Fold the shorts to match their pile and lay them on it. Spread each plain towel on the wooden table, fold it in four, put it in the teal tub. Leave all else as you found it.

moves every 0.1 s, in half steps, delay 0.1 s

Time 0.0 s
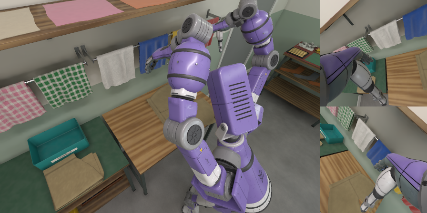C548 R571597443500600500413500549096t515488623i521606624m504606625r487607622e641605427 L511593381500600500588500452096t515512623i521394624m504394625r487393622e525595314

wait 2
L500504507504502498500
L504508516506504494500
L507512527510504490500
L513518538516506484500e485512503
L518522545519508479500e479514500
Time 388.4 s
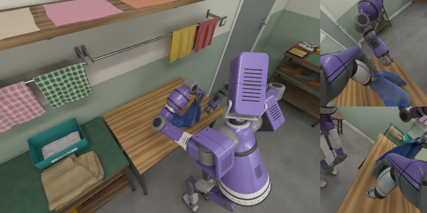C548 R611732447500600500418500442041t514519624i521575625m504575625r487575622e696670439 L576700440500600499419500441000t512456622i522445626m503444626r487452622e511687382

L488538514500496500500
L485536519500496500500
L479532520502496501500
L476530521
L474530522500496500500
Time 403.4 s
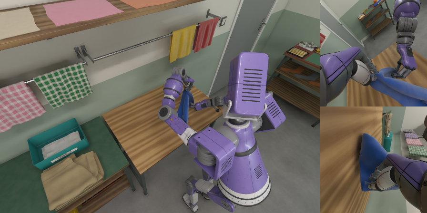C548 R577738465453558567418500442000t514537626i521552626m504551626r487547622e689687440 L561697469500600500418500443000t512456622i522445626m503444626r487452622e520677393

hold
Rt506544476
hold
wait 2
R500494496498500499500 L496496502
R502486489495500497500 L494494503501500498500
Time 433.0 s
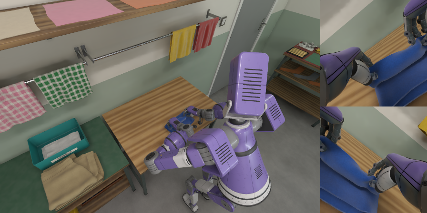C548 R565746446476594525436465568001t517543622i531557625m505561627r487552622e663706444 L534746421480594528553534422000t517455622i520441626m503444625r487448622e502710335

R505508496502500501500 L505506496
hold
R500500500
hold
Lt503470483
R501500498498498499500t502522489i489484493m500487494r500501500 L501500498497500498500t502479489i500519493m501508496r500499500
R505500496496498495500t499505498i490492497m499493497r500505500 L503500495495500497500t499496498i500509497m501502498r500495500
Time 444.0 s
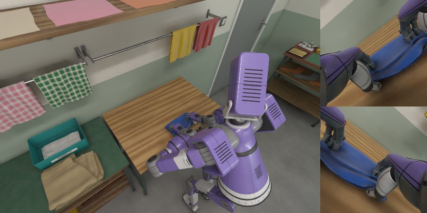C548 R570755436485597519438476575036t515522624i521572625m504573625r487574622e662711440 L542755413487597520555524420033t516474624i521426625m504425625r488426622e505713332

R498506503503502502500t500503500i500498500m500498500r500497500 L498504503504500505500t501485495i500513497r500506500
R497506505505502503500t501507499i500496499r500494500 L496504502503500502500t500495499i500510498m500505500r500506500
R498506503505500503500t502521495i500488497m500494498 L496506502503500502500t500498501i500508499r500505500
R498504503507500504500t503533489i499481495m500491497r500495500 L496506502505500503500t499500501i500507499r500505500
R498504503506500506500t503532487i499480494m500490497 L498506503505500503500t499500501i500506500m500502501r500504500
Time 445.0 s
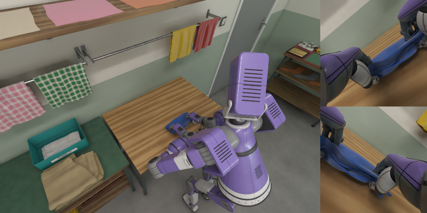C548 R568755438477593528441464572007t517542620i521564625m504564624r487563622e663712438 L540755415480593530552536423011t517462622i521435625m504435625r488437622e506715331

R500508504509500508500t502521490i499479493r500496499 L495508504509500508500t502478490i499517494m500508497
R500508504506502506500t502523489i498478492m501490497 L495506504506500506500t503474487i499520493m500509496
R498508503503502502500t502524488i498477491m501489496 L496506502505500503500t503474486i500520492m501509496r500502500
Rr500497500 Lt503474486i500521492r500503500
Rt503524488i500476491m500489496 Lt503474486i499522492m501509497
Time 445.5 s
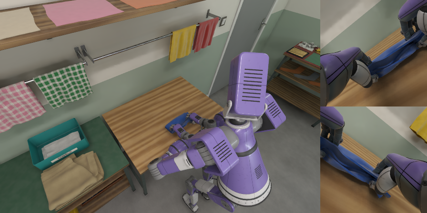C548 R568754439471589534444455569005t517543620i520564625m504563625r487560622e664714436 L540755416475589537550545426006t517458621i521436625m504437624r487438622e507716329

R502506501500500500500 L498504503t502473486m500510497
Rt503525487 L498506503r500503499
R501508503i499475490m501488495r500498499 Li499523491m500510496r500504499
Lt503472485
Lm501510496
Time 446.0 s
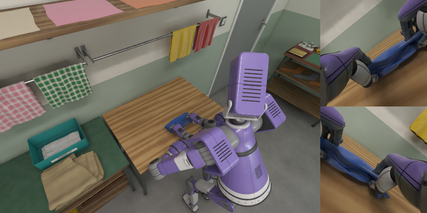C548 R568754439471589535444455569005t517543620i520564626m504562625r487558622e665714436 L540755416475589538550545426006t516458621i520437625m504438625r487439622e507716329

hold
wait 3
R501502503 L496502502
R500496504 L495496504
R499488506 L495488504
R499480506t503526486i501475490r500498500 L495480504m500510496
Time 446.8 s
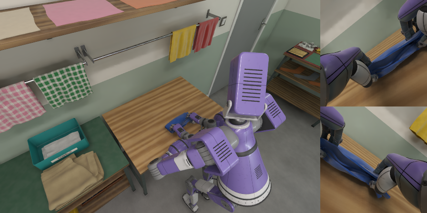C548 R568754439471589535443455569005t516543621i519564626m504562625r487558622e665713437 L540754416475589537550545426005t516458621i519437625m504438625r487440622e507716330

R496474507 L494474506i501523491
R494472506m501488495 L493472508t504472485r500502500
R493474508 L493472508m501511496
R491472511 L492472509
R490474513 L491474511t504471485i502524491r501502500
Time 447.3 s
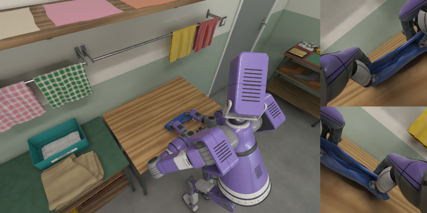C548 R566747441472589534443455569005t516543621i518563626m504561625r487557622e664712438 L538747418475589537550545426005t515458621i518437625m503439625r487442622e506714331

R491474511i502475490e489488515 L490474513t504471484m501511495e491490516
R493476512r501498500 L493478512e491490516
R494480510t502527486 L493478512t505470484i502524490r500502499e495492513
R495484509t499529485i490478491m500489495 L495484509e497494510
R495488504 L495488504
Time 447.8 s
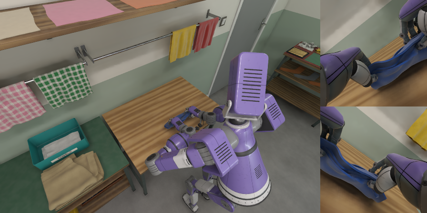C548 R564740444472589535444455569004t522541622i531560625m504559624r488555622e662709442 L536741421475589537550545426004t515458622i515438625m503439625r488443622e503712334

R496494502t500530484i492476490m500490496r500499500 Lm501512495
Rt502529484i499474489 Li505524490r500502500
Ri501473489r500498500
Rt502530484 Lt503470483i500525490
Lr500502499
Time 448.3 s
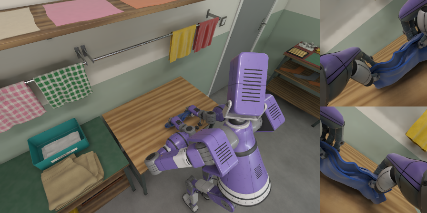C548 R564739445471589535443455569002t518542622i518562626m503556624r488553622e661709442 L535740422475589537550545426003t523459623i529440625m503441625r487444622e503711335

Rm502491496 Lt498468482i490522491
Ri501472489m502490496r500499499 Lm501510495
Lt500468482i495525489
Rt501531482 Lm502509496
Rt500532482i497473488m500489495r500499500
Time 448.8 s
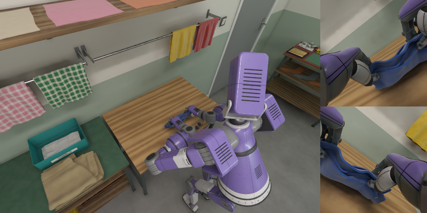C548 R564739445472589535444455569003t521541623i523561627m504557625r488552621e661709442 L535740422475589537550545426002t522458623i523439626m503442624r487446621e503711335

Rt499533482 Li494524490r500501500
Lt498466481m500510495
Ri498472488r500499500
Li496524489r500501500
Rm502489495 Lm501510496
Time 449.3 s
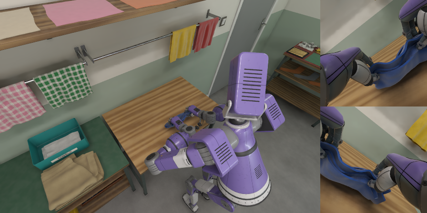C548 R564739445472589535444455569002t520541623i521561627m503556625r488551622e661709442 L535740422475589537550545426003t520459623i523439626m503443624r487446621e503711335

Rr500499500 Li498525489
hold
Ri498472487
Lr500501500
Lt500466481
hold
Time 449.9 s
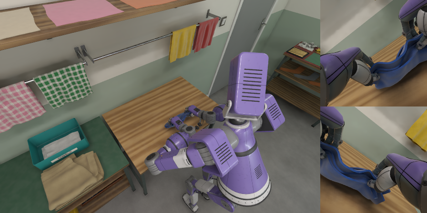C548 R564739445472589535444455569002t521541623i522561627m505556625r488550622e661709442 L535740422475589537550545426003t521459623i524440626m503443625r487447622e503711335

Lm501510495
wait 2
R499492502 L498492503
R497484505 L493484508
R492474509502500501500 L491474511502500501500
R489466512 L488464514
R486460513502500501500 L484458516501502503500
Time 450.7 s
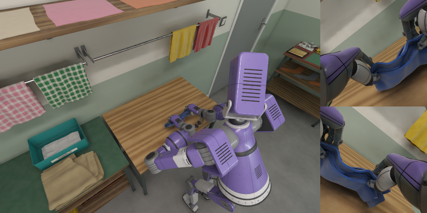C548 R562735446471589535444455569002t521541623i522561627m505556625r488550622e660708443 L534736424475589538550546426003t521459623i524440626m503443625r487447622e502710336

R485456514502500501500 L481454517
R483458513503500502500 L479456516503500502500e484476512
R481460512503500502500 L479458513505500503500
R474462508505500503500e471488513 L473462510
R470468504505500503500e465492512 L469466505503502502500
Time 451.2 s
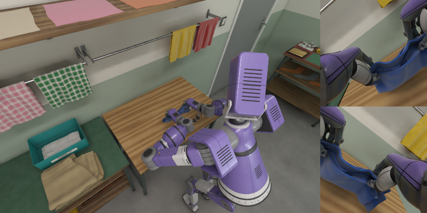C548 R558724450470588537445452568002t521541623i522561627m505556625r488550622e655705446 L528724428473588540548548427003t521459623i524440626m503443625r487447622e498705339

R463468500504500505500 L461466500507502504500
R458470497504500505500 L456470496507500504500
R454470492505500503500 L453470494505500503500
R452470491505500503500 L453470494505502503500
R452470491504500505500 L452470491505502503500
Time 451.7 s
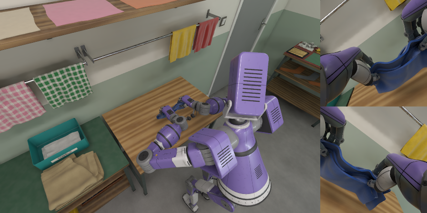C548 R546715449467585541446447566002t521541623i523561627m505556625r488550622e642705448 L517715427471585544546553429002t521459623i524440626m503443625r487447622e493697332

R451470493506500506500e446492501 L452470491505500503500
R455468495507500504500 L455468495505500503500
R458466497507500504500 L456466496507500504500
R461466496506498506500 L458464497509500505500e488464472
R464464498506498506500m500488494 L463464500509500505500e490468478
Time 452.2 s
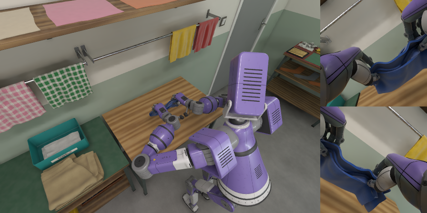C548 R534706448464581545448442563002t521542623i523561627m505556625r488550622e628703448 L504706426468581549544558432002t521459623i524440626m503443625r487447622e489688322

R468464500508500507500 L467466502506500506500e495476481
R472468500508500507500 L469468501506500506500e498482483
R478476499504500505500 L477476500505500503500
R484482500502500504500 L483482502505500503500
R492490502 L490488501
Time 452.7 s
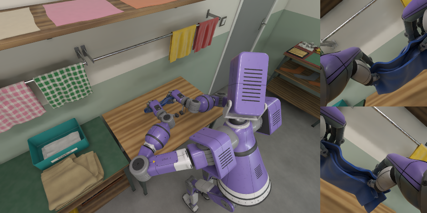C548 R526698448460577549451437560002t521542623i523561627m505556625r488550622e619700447 L496698426466577553541564435002t521459623i524440626m503443625r487447622e488682317

R497496501502500501500
hold
hold
Li495525489
hold
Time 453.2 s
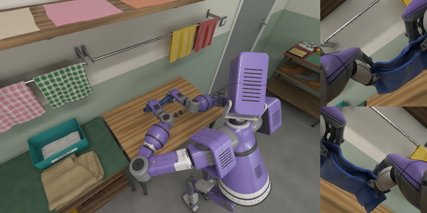C548 R525697448459577550451436559002t521542623i523561627m505556625r488550622e618700447 L495697426465576554541564435002t521459623i524440626m503443625r487447622e488681316

Lm501511495
Lt500466481
hold
Lm502511495r500501500 B500502500
B500504500
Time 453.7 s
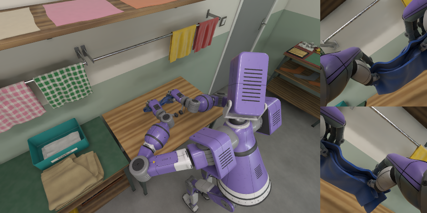C548 R525697448459577550451436559002t521542623i523561627m505556625r488550622e618700447 L495697426465576554541564435002t521459623i525440626m503443625r487447622e488681316

B501506500
B501508500
B501510500
B501513500
B501515500
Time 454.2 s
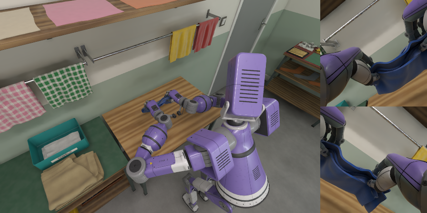C548 R521697446459577550451436559002t521542623i523561627m505556625r488550622e615700446 L491697424465576554541564435002t521458623i525440626m504442625r487448622e485681315

B501516500
B501518500
B502520500
B502523500
B502525500
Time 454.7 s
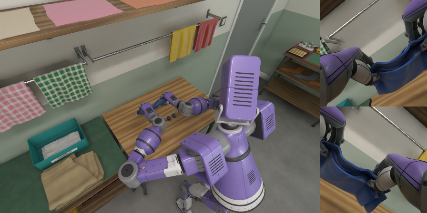C548 R513697441459577550452436559002t521542623i523561627m505556625r488550622e607700441 L483697419465576554541565435002t521458623i525440626m504442625r487448622e477681310

B502527500
B502528500
B502529500
B502530500
B503532500
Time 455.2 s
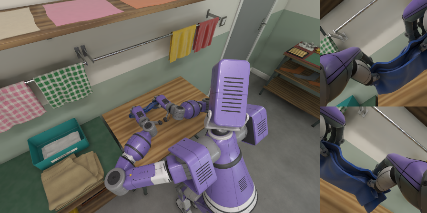C548 R500697433459577550451436559002t521542623i523561627m505556625r488550622e594700433 L470697411465576554541564435002t521458623i525440626m504442625r487448622e464681302

B503534500
B503534500
B503536500
B503536500
B503537500
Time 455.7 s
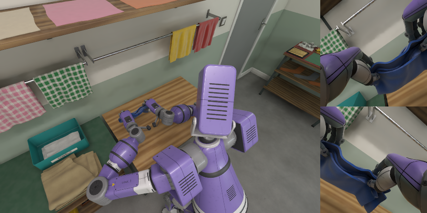C548 R483697423459577550451436559002t521542623i523561627m505556625r488550622e578700424 L453697402465576554541564435002t521458623i525440626m504442625r487448622e448681293

B503538500
B503539500
B503539500
B503540501
B503541501
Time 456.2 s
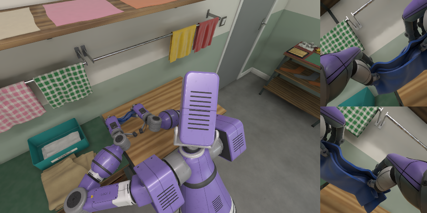C548 R465697412459577550451436559002t521542623i523561627m505556625r488550622e560700413 L435697391465576554541564435002t521458623i525440626m504442625r487448622e430681282

B503541500
B503540500
B503539500
B503539500
B503539500
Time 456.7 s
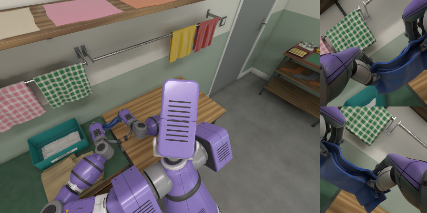C548 R446697401459577550451436559002t521542623i523561627m505556625r488550622e540700402 L416697380465576554541564436002t521458623i525440626m504442625r487448622e410681271

B503539500
B503538500
B503538500
B503536500
B503536500
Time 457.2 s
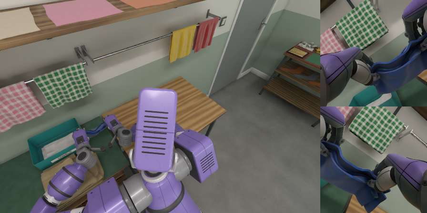C548 R427697390459577550451436559002t521542623i523561627m505556625r488550622e522700391 L397697369465576554541564436002t521458623i525440626m504442625r487448622e392681260

B503535500
B503533500
B502532500
B502531500
B502529500
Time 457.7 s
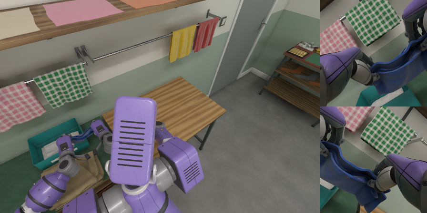C548 R411697381459577550451436559002t521542623i523561627m505556625r488550622e506700381 L381697359465576554541564436002t521458623i525440626m504442625r487448622e376681250

B502528500
B502526500
B502524500
B502523500
B502522500
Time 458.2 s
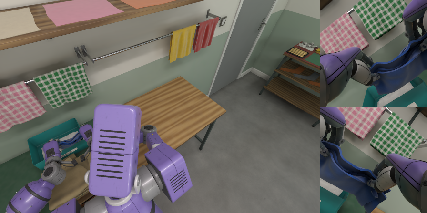C548 R399697373459577550451436559002t521542623i523561627m505556625r488550622e493700373 L369697352465576554541564436002t521458623i525440626m504442625r487448622e363681242

B502520500
B501517500
B501515500
B501513500
B501511500
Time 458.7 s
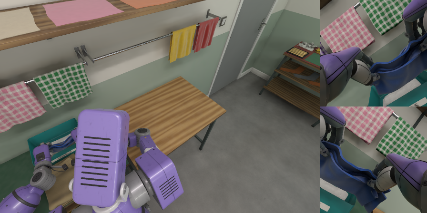C548 R390697368459577550451436559002t521542623i523561627m505556625r488550622e484700368 L360697347465576554541565436002t521458623i525440626m504442625r487448622e354681237

B501509500
B501507500
B500505500
hold
B504503500
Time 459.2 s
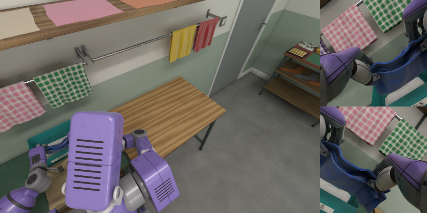C548 R386697366459577550451436559002t521542623i523561627m505556625r488550622e480700366 L356697345465576554541564436002t521458623i525440626m504442625r487448622e350681235

B515508500
B528516501
B539522501
B544524501
B540522501
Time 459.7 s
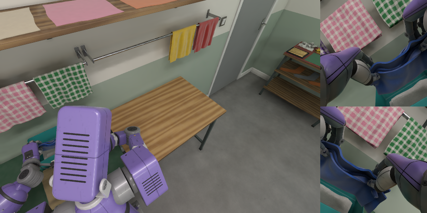C548 R373697372459577550451436559002t521542623i523561627m505556625r488550622e468700371 L343697351465576554541565436002t521458623i525440626m504442625r487448622e339681240

B530516500
B515508500
hold
hold
hold
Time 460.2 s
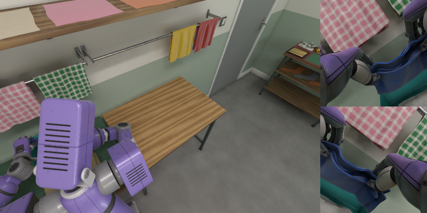C548 R362697378459577549451436559002t521542623i523561627m505556625r488550622e454700378 L332697356465576554541564436002t521458623i525440626m504442625r487448622e325681246

hold
hold
hold
hold
hold
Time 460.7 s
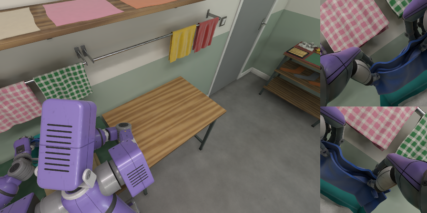C548 R362697377459577550451436559002t521542623i523561627m505556625r488550622e455700377 L332697356465576554541565436002t521458623i525440626m504442625r487448622e326681246

hold
hold
hold
hold
R495502504 L495502504
R491506508 L491506508
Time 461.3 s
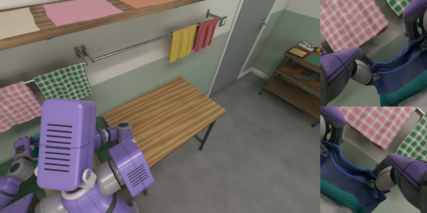C548 R362697378459577550451436559002t521542623i523561627m505556625r488550622e455700377 L332697356465576554541564436002t521458623i525440626m504442625r487448622e325681246

R487510511 L486510513
R482512515502500501500 L482514515502500501500
R478514517 L477516519
R479518520501498503500 L476516521502500501500
R480520523 L478518522t500466480
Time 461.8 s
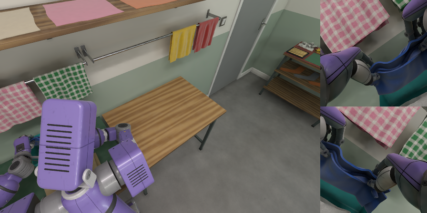C548 R357700381459576550451435559002t521542623i523561627m505556625r488550622e454700377 L327700360464576554541565436002t521458623i525439626m504442625r487448622e326683248

R483518522 L481520521
R484520520500500500500e499496502 L483522522498500499500
R484524520499500497500 L484524523498500496500
R485524521498500496500 L485524521498500496500
R486528520495500497500 L486528520497500498500
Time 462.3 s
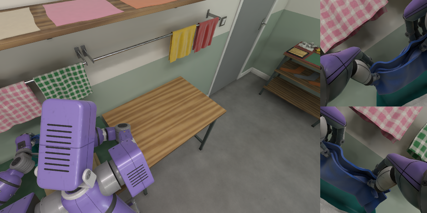C548 R352706388459577549450436559002t521542623i523561627m505556625r488550622e454701377 L322706367466577554542564435002t521458623i525439626m504442625r487448622e326686252

R486530520495500497500 L487530518495500497500
R487530518495498497500 L487530518495500497500
R488530516495498497500 L487530518495500497500e501502519
R488530516496500495500 L488530516495500497500
R488530516496500495500 L488530516493500496500
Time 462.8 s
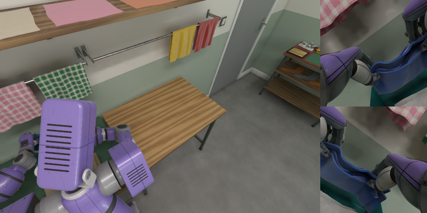C548 R349715392462581545448441562002t521542623i523561627m505556625r488550622e453702376 L319715372468581550544559432003t521458623i525440626m504442625r487448622e327688257

R488530516494500494500 L489530515493500496500
R489532515491500495500 L489530515493500496500
R490532513491500495500e493498500 L490532513492500493500
R495534509494500494500t499533481 L494534510492500493500
R497532505494500494500 L497534505491500495500t500465480
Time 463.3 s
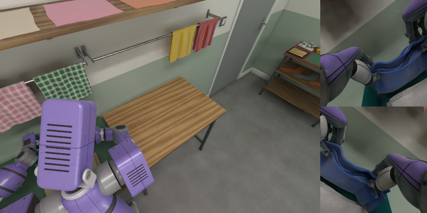C548 R346724396466586540445448566002t521541623i522561627m505556625r488550622e451702374 L316724375472585544546552428003t521459623i525440626m504443625r487448622e328690261

R500534500492500493500 L501534498490500494500
R503534495491500492500 L503534495490500494500
R504532493489500491500 L506534494488500493500
R505528491487500490500 L505530491486500492500i495525489
R508526491486500488500 L505526491487500490500e496488507
